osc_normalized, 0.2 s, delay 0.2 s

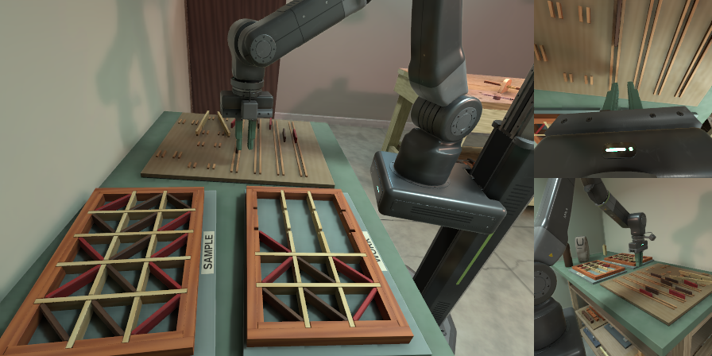R 541 196 73, 0 1 -100, -90 -43 0, 16. Camera 388 796 368, 13 -84 -53, -98 -20 8

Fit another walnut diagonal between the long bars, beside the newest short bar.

[0.091, -0.184, -0.026, 0.001, -0.001, -0.135, 0.72]
